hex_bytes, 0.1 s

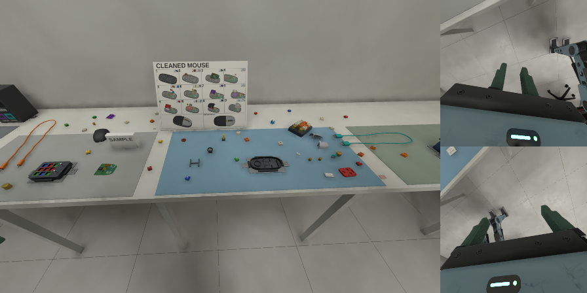R 498 250 114, 0 100 1, 95 0 -30, 110. L -500 377 116, 0 100 0, 86 0 -50, 30. Base. Head 0 43. Camera 461, 0 68 73, 100 0 0

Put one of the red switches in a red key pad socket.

800800800800800800000800800800800800800BDD8917897A9800800
